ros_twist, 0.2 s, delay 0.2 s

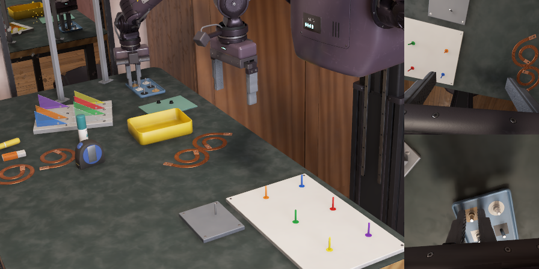R 224 -795 17, 0 0 -100, -94 34 0, 18. L 374 -35 248, 0 0 -100, 0 -100 0, 110. Base. Camera 1212 1092 811, -50 -75 -43, -82 57 -6

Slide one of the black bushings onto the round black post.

right_twist: {linear: {x: 0.000, y: 0.011, z: 0.097}, angular: {x: 0.00, y: 0.00, z: 0.00}}
right_gripper: {position: 0.018}
left_twist: {linear: {x: 0.000, y: 0.000, z: 0.000}, angular: {x: 0.00, y: 0.00, z: 0.00}}
left_gripper: {position: 0.110}
cmd_vel: {linear: {x: 0.000, y: 0.000}, angular: {z: 0.00}}
